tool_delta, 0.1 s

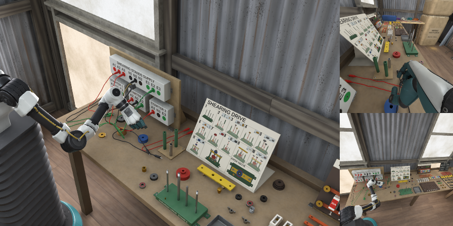R -131 1135 1444, 49 84 23, 42 0 -91, 16, tips 18 25 107, 17 69 108, 7 44 74, -10 40 66, -21 39 59. Base. Camera 1271, 0 59 81, 100 0 0

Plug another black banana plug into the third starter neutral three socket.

R479524524491500514501t499500500i500500500m500500500l499500500 B500500500
